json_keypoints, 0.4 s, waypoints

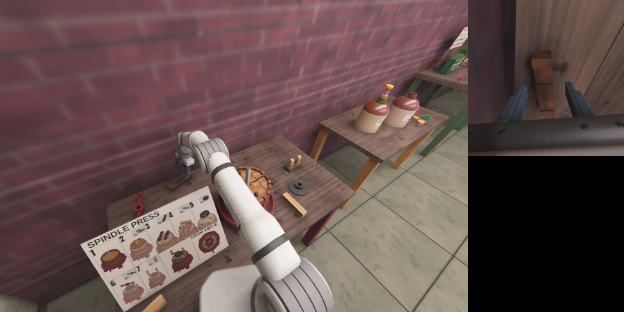R 707 314 64, -15 20 -97, -79 -61 0, 55. Base. Camera 6 137 833, 72 -11 -69, -15 -99 0
{"arm": {"points": [725.1, 289.8, 180.1, 736.8, 336.8, 64.1, 677.2, 291.1, 63.9]}, "base": [0.0, 0.0, 0.000]}

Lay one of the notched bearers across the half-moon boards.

{"arm": {"points": [723.6, 297.4, 139.9, 735.4, 344.5, 23.9, 675.6, 299.0, 23.6]}}
